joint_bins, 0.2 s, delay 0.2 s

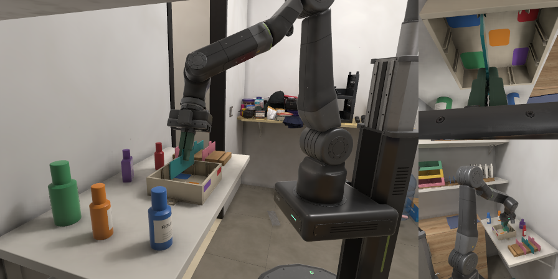R joints -8 21 93 28 54 110, 513 92 84, 19 41 -89, -90 43 0, 2. Torso joints 371. Camera 518 708 284, -11 -96 -25, -99 11 0

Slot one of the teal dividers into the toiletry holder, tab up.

127 132 131 128 122 126 0 128
